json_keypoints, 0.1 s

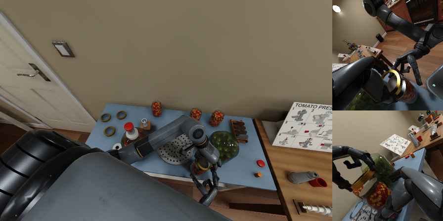R 299 -94 76, 78 59 -21, 60 -80 0, 96, tips 16 -12 122, 29 105 124, 6 105 125, -13 40 66. L 333 -73 159, 1 0 -100, 13 99 0, 65, tips 17 -6 124, 27 -88 125, 6 -87 124, -13 -42 57. Base. Head 25 53. Camera 117 31 769, 55 25 -80, 42 -91 0
{"right": {"points": [205.0, -165.0, 101.1, 263.6, -47.9, 76.2, 333.6, -140.4, 75.8], "thumb": [16.5, -11.6, 122.2], "index": [28.9, 104.7, 124.0], "middle": [5.6, 104.6, 124.6], "ring": [-13.1, 40.0, 66.3]}, "left": {"points": [332.2, -73.4, 279.5, 338.5, -31.4, 159.5, 327.1, -115.4, 159.4], "thumb": [17.1, -6.3, 123.8], "index": [27.3, -88.1, 124.6], "middle": [5.6, -87.2, 124.4], "ring": [-13.5, -42.1, 56.6]}, "base": [0.0, 0.0, 0.000], "head": [0.435, 0.926]}

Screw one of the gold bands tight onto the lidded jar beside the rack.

{"right": {"points": [226.1, -153.0, 89.5, 284.6, -36.0, 64.1, 354.5, -128.6, 63.6], "thumb": [16.5, -11.6, 122.7], "index": [28.6, 104.0, 123.9], "middle": [5.6, 104.8, 124.5], "ring": [-13.2, 39.9, 66.4]}, "left": {"points": [332.0, -73.6, 279.5, 337.3, -38.9, 159.6, 327.8, -108.3, 159.5], "thumb": [20.8, -44.4, 116.7], "index": [25.4, -67.6, 122.8], "middle": [5.6, -68.9, 120.5], "ring": [-13.2, -41.3, 57.1]}}
